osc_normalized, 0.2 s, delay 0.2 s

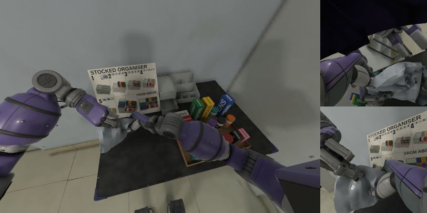R 404 97 903, -14 81 -57, 99 17 0, 0, tips 16 39 124, 16 54 125, 7 43 71, -10 40 63. L 395 112 964, 8 -49 -87, 80 55 -24, 0, tips 11 -43 125, 24 -46 124, 6 -53 127, -10 -43 56. Base. Head -11 50. Camera 158 -14 1319, 63 -12 -77, -18 -98 0

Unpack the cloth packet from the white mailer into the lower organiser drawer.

[0.001, -0.002, -0.001, 0.000, 0.000, 0.000, 0.79, 0.002, -0.008, 0.000, 0.000, 0.007, 0.000, 0.000, 0.000, 0.000, 0.000, 0.000, 0.000, 0.000, 0.000, 0.000, 0.000, 0.000, 0.000, 1.00, 0.000, 0.000, 0.000, 0.000, 0.000, 0.000, 0.000, 0.000, 0.000, 0.000, 0.000, 0.000, 0.000, 0.000, 0.000, 0.000, 0.000]
